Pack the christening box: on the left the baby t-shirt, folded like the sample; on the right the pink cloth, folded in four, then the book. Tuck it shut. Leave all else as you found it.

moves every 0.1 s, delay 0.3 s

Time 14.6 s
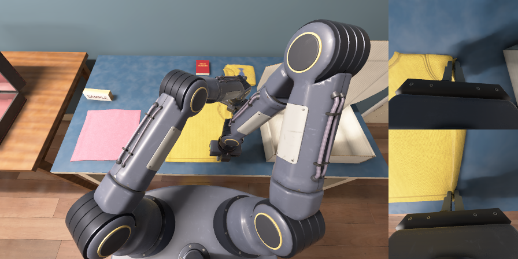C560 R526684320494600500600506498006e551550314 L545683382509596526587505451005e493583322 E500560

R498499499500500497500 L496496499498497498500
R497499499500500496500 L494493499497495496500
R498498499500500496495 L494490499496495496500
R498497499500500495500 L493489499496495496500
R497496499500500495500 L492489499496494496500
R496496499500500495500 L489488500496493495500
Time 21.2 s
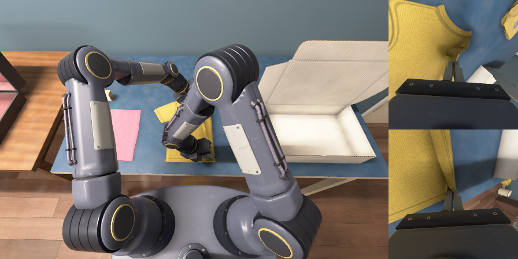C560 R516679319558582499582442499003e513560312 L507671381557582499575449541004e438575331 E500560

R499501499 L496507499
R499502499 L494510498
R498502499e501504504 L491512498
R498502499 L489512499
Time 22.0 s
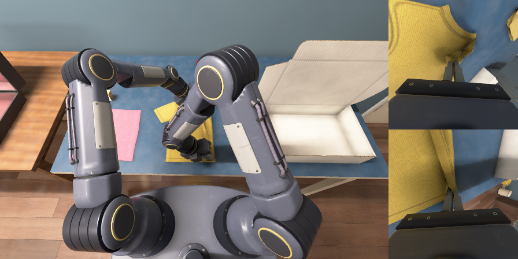C560 R516680319558582499582442499003e513561313 L506677381557582499575448541004e437578333 E500560

hold
hold
hold
R500499499500500503513 L500500499500500502512
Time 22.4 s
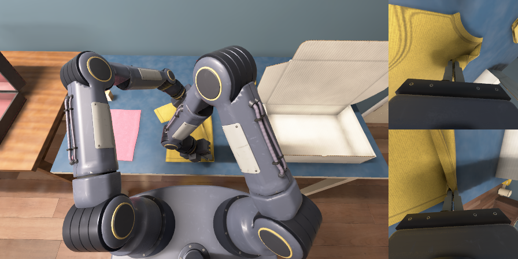C560 R515681319558582500582442499003e513561313 L503680381557582499575448541004e435580333 E500560

R499499499500500506500 L499500498501500505500
R498499499500500508500 L499500498501500508500
R498500499500500509523 L498500498500500509528
R497500499500500510500 L498499498500500510500
R496501499500500511500 L497499498501500511500
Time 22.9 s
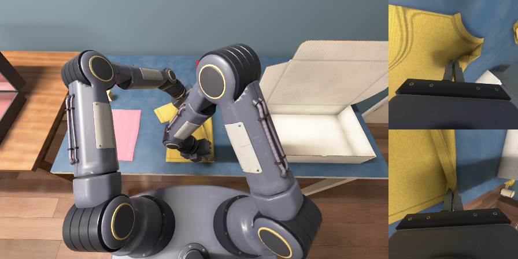C560 R515681319554584499584446499009e515560313 L502680381554584499577451541004e437579333 E500560

R497502500500500511500 L497500498500500511500
R497501499500500511500 L497500498500500511500
R496501499500500511500 L497500497500500510500
R497500499501500510500 L497499497500500509500
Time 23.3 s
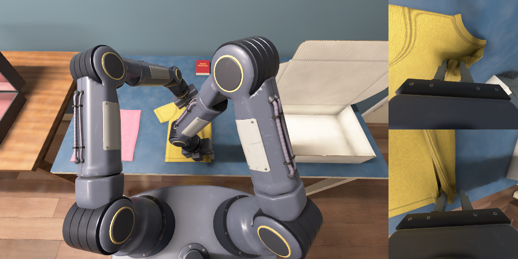C560 R514680319542591499591458499032e522556313 L501680381541591500583463541032e446574332 E500560

R498500499501500508500 L497499498500500508500
R498500500500500506500 L498499498501500507500
R499500500500500504500 L499500499
R499500499
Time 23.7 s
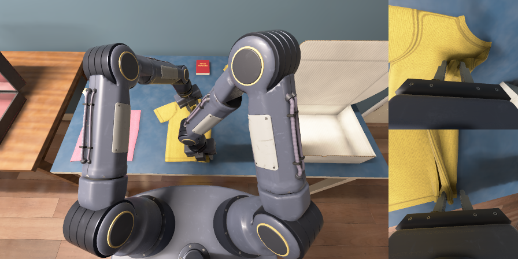C560 R512681319526596500596474499032e528553313 L500680380527596500588476541032e455571330 E500560

R499500499500500500500
hold
L500499499
R501499499
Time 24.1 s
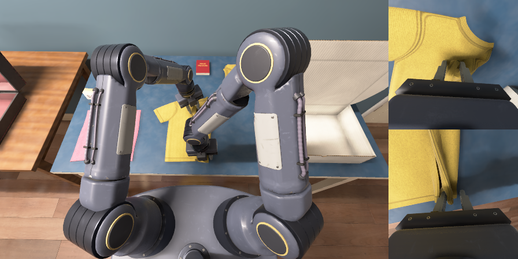C560 R511681319520598500598480498032e531552313 L499680380521598500589481541032e459570329 E500560

R501498499500500501500 L498499498500500502500
R500497500500500503500 L497499498500500503500
R500496500500500504500 L496498497500500504500
R500495499500500504500 L494498496500500505500
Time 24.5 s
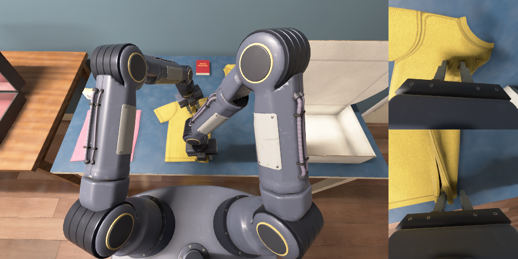C560 R511681319520598500598480499032e531552313 L499680380521598500589481541032e459570329 E500560

R500495499500500505500 L492497496500500505500
R500496499500500506500 L491497496500499505500
R498497499500500506500 L489496495500499506500
R495497499500500505500 L487496494500500506500
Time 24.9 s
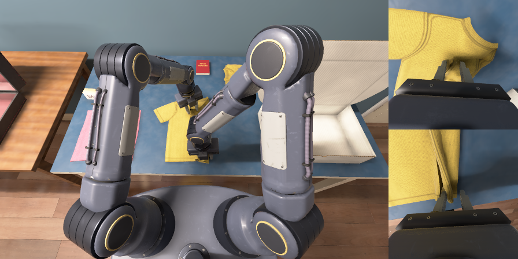C560 R511679320514599500599486499032e535551313 L497680379514599500590487541032e461569328 E500560

R489498499500500504500 L484495494500500505500
R485498500500500504500 L483494494500500504500
R485497500500500505500 L482493493500501504500
R487496499500500504500 L482492492500502504500
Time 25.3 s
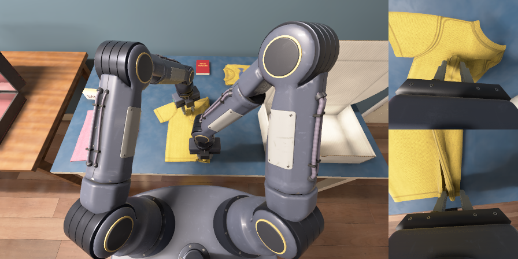C560 R510678320506600499600494499032e540549312 L491679377506600500591495541032e463566326 E500560

R490492499 L484489492500504503500
R492488499 L485486492499506501500
R493484499 L486484492500506500500
R495481499 L488482492500506500500
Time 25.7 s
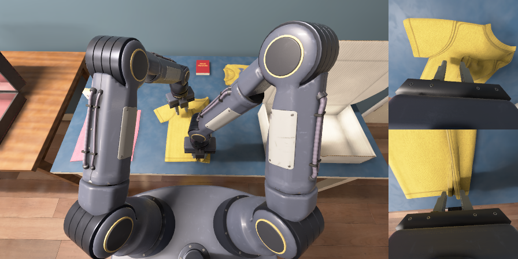C560 R504677320501600499600499499032e540549312 L484675374500600500592500539032e462562323 E500560

R496480499 L490481492500506500500
R498480500 L491482493500505500500
R498481500e514494494 L492483493500504500500
R499484499 L494485494500503500500
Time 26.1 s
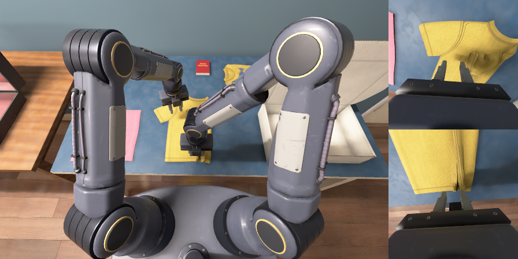C560 R501669320501600499600499499032e543546309 L478668371500600500595500531032e457556319 E500560

R500491499 L497492496
L499497499500501500500
hold
hold
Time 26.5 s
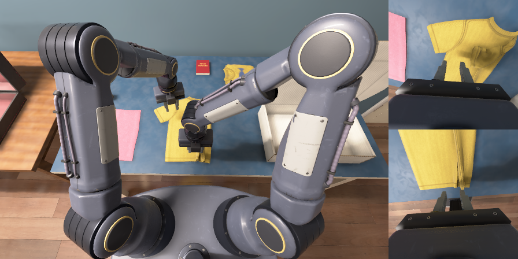C560 R500662320501600499600499499032e548544306 L475662369500600500597500525032e453551315 E500560

R502502499501500501490 L497500493500501500494
R505504498 L493500486500503500500
R507505498 L491499483500504499500
R507506498 L491500481500505499500
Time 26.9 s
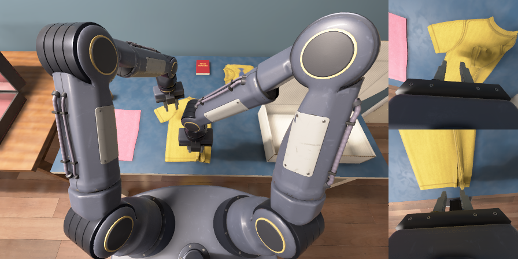C560 R500662320500600499600500499032e548543306 L474662368500600500597500524032e452551314 E500560

R507507498500500501500 L491501479500506499500
R508507498 L491501478500506498500
R508507499500500501500 L491501476500506498500
R507508499 L492501475500506498500
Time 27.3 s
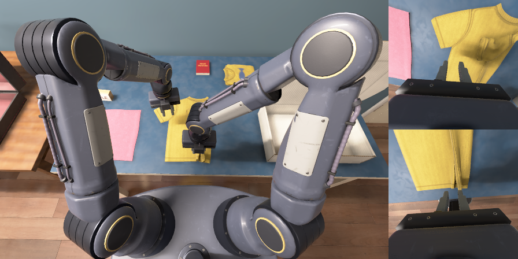C560 R503665320499600500600501499022e549543306 L471662361501600500598499518026e449548311 E500560

R507509498 L494502475500507498500
R507509498500500501500 L495503473500507499500
R505508499 L497503472500507499500
R504509499501500501500 L499503472500506499500
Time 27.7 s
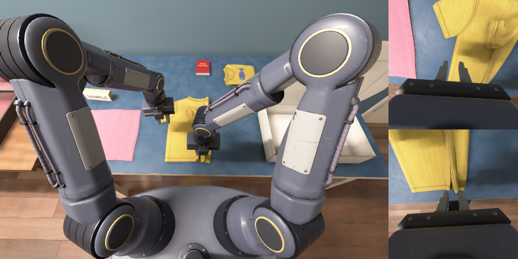C560 R506668319498600500600502499022e549544307 L467663351505600500600495508026e443544306 E500560

R503509498 L501505470500503499500
R501508498 L503507468
R501509499500500501500 L505509467
R501509499 L506511468
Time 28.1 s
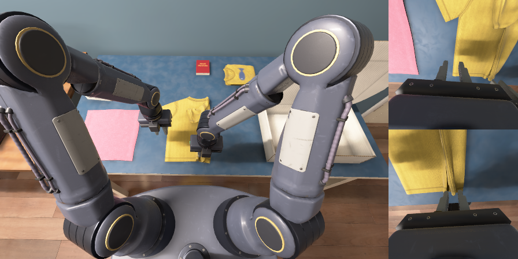C560 R509673319497600500600503499022e548546309 L466665339506600500600494499026e440541302 E500560

R501508499 L507512472
R500507499 L506512478
R500507500 L505513484
R500507500 L505514490
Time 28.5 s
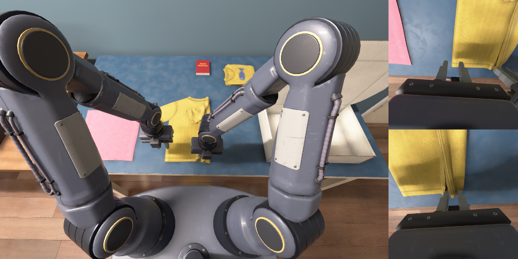C560 R509677319496600500600504499022e546548311 L468669325507600500600493499026e443539300 E500560

R500506499 L503515495
R500505499 L502516498
R500505499 L502517499
R500504499 L502515499
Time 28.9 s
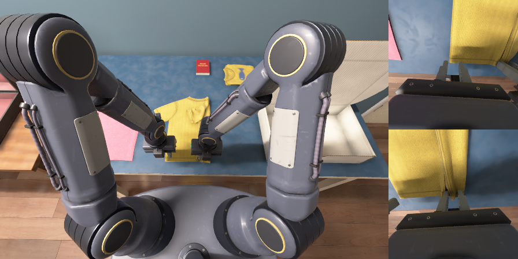C560 R509680319496600500600504499022e542549313 L470675320506600500600494499026e450541303 E500560

L501508499
L500502499
hold
R500500499
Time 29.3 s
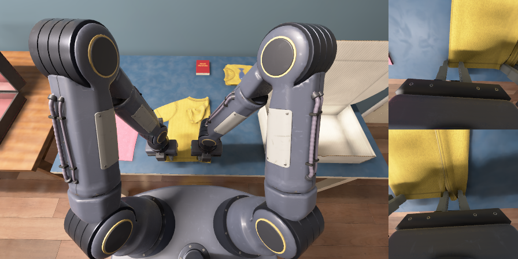C560 R509682319496600500600504499022e540551314 L471682319506600499600494499026e455547310 E500560

hold
L500500499
R501501499
L500501499
R500501499
L500501500
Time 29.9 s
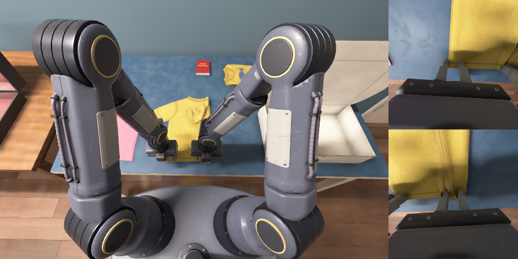C560 R509682319496600500600504499022e540551314 L471683319507600500600493499026e456547310 E500560

hold
R500501499 L500501499
hold
hold
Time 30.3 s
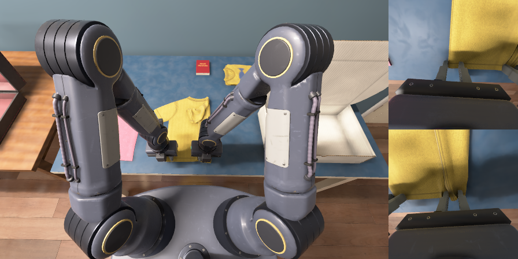C560 R509683319496600500600504499022e539551314 L471683319507600500600493499026e456548311 E500560

hold
L501501499
L501502499
R501500499 L500502499
R502500500
R503500500
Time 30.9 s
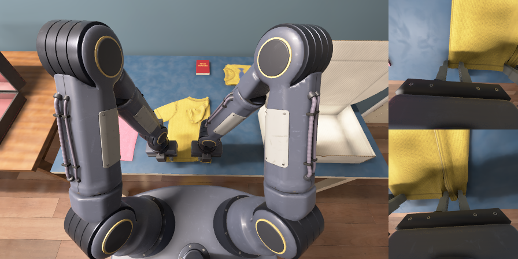C560 R509683319496600500600504499022e539551314 L471684319507600500600493499026e456548311 E500560

R503500499
R503500499
R503500500
R504500500
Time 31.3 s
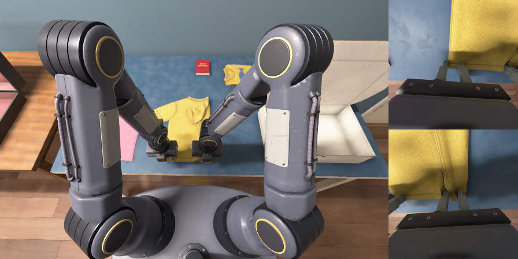C560 R510683319496600500600504499022e539551314 L471684319506600500600494499026e456548311 E500560

R504500499
R504500499
R504500500
R504500500
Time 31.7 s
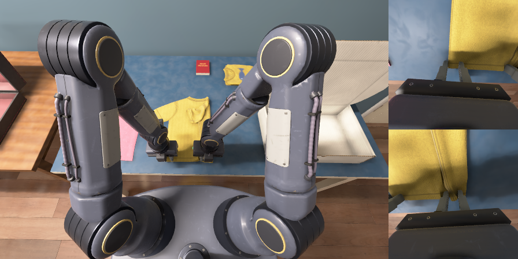C560 R511683319496600500600504499022e540551314 L471684319506600500600494499026e456548311 E500560

R504500500
R503500500
R503500499
R503500499
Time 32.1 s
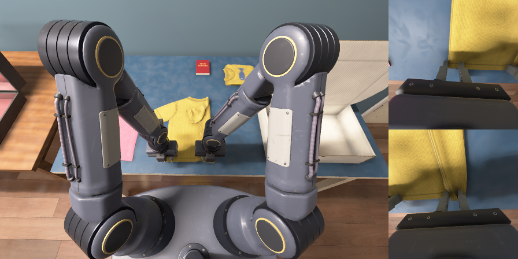C560 R513683319496600500600504499022e541551314 L471684319506600500600494499026e456548311 E500560

hold
R501500499
hold
hold
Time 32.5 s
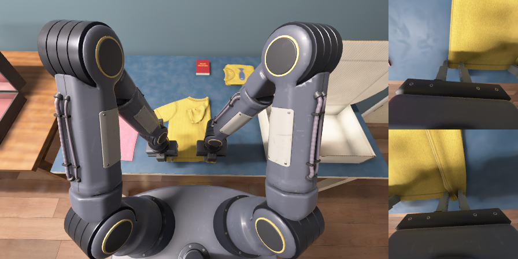C560 R514683319496600500600504499022e542551314 L471684319506600500600494499026e456548311 E500560

hold
R500499499500500497500
R500497499500500495500
R500497499
R500497500
hold
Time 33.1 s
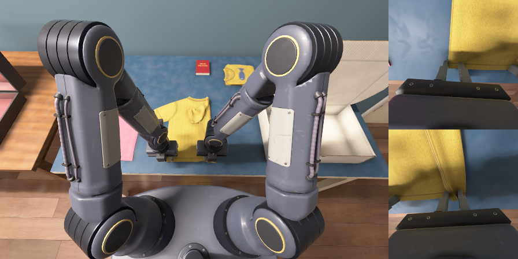C560 R514683319498600500600502499022e541550314 L471684319506600500600494499026e456548311 E500560

hold
hold
R500500499500500500490
hold
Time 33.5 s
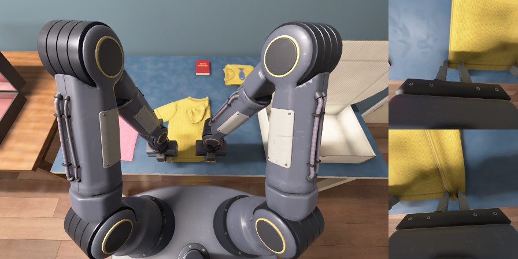C560 R514682319500600500600500499022e541550313 L471684319506600500600494499026e456548311 E500560

hold
hold
hold
hold
hold
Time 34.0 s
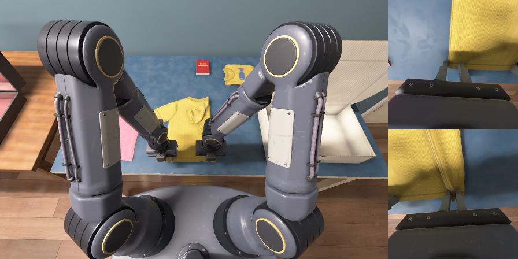C560 R514682319500600500600500499012e541550314 L471684319506600500600494499026e456548311 E500560

hold
hold
hold
hold
hold
hold
hold
hold
hold
hold
hold
hold
hold
hold
hold
hold
hold
hold
hold
hold
hold
hold
hold
hold
hold
hold
hold
hold
hold
hold
hold
hold
hold
hold
hold
hold
hold
hold
hold
hold
hold
hold
hold
R500499499500500500494
R500499499500500500494
R500500500500500500494
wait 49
R499499499500500499500
R498497499500500496500
R498497499500500494500
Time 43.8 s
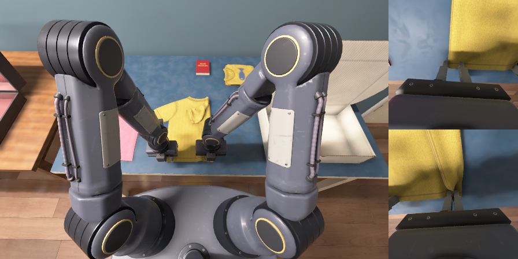C560 R514682319500600500600500499004e541550314 L471684319506600500600494499026e456548311 E500560

R498497499500500493500
R497497499500500492500
R497498499500500491500
R497499499500500491500
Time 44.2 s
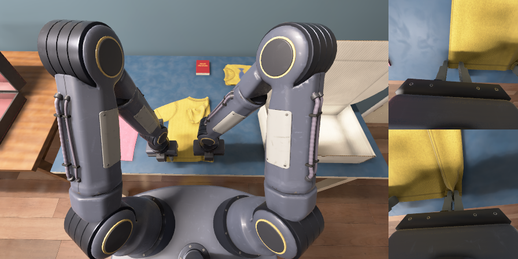C560 R514681319507600500600493499004e539550313 L471684319506600500600494499026e456548311 E500560

R497499500500500491500
R497500500500500491500
R497500499500500491500
R497500500500500492500
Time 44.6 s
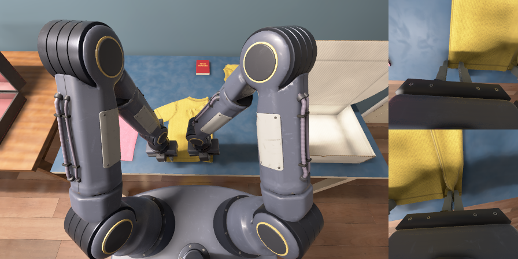C560 R512680319520598500598480499004e532551313 L471684319506600500600494499026e456548311 E500560

R498500500500500494500
R499500499500500496500
hold
hold
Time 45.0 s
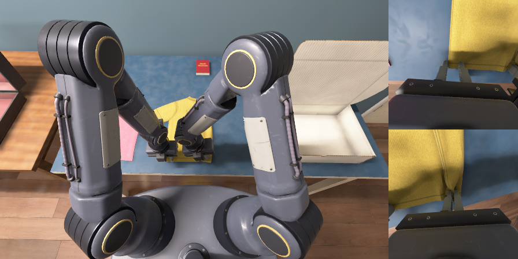C560 R511680320532595499595468499004e525554313 L471684319506600500600494499026e456548311 E500560

hold
R502498499500500502500
R503497499500500505500
R504496500501500507500
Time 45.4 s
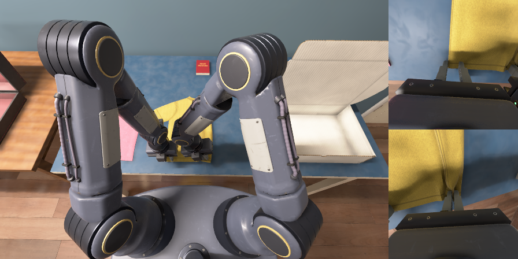C560 R511680320534594499594466499004e523554313 L471684319506600500600494499026e456548311 E500560

R505495500501500508500
R506494499500500509500
R507495499500500509500
R508496500500500510500
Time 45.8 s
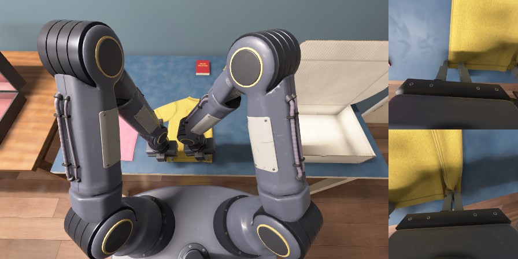C560 R512679320527596500596473499004e527552312 L471684319506600500600494499026e456548311 E500560

R509496500500500511500
R509497500500500511500
R509498500500500510500
R510498500500500510500
